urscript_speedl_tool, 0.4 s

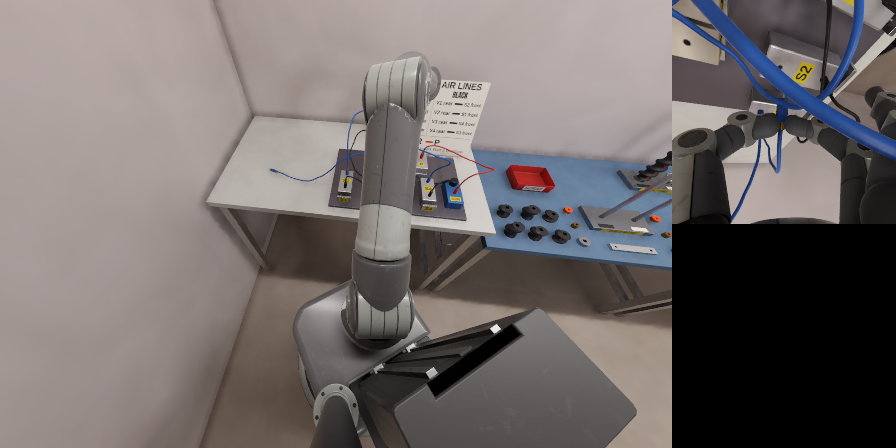R 150 590 671, -42 89 -20, 20 -12 -97, 4, tips 0 -17 159, 30 94 176, 0 11 161, -30 94 176. Base. Head -27 57. Camera 1545, 0 84 54, 100 0 0

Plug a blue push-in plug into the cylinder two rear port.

speedl(in_tool([0.023, -0.006, 0.061, -0.01, -0.25, -0.04]), a=5)
rq_move(254)
set_thumb([0.000, -0.012, 0.015])
set_index([0.000, -0.010, 0.005])
set_middle([0.000, 0.018, 0.020])
set_ring([0.000, -0.008, 0.003])
set_base([0.000, 0.000, 0.000])
set_head([0.00, 0.00])
